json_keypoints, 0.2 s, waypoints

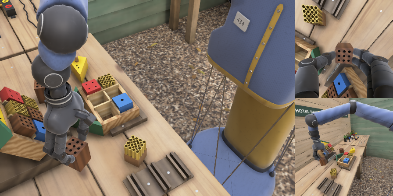R 804 -1 143, 0 1 -100, 88 47 1, 46, tips 0 -35 176, 15 34 178, -15 34 178. Camera 899 483 797, -39 -57 -72, -83 56 1
{"arm": {"points": [803.6, -1.9, 262.7, 774.8, -16.8, 142.5, 833.4, 14.5, 142.9], "thumb": [0.0, -34.5, 176.4], "index": [15.2, 34.4, 177.9], "middle": [-15.2, 34.4, 178.0]}}

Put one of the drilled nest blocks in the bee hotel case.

{"arm": {"points": [738.2, -52.1, 297.0, 725.0, -73.4, 176.8, 752.0, -29.1, 177.2], "thumb": [0.0, -20.9, 173.3], "index": [15.2, 24.2, 175.3], "middle": [-15.2, 24.2, 175.3]}}
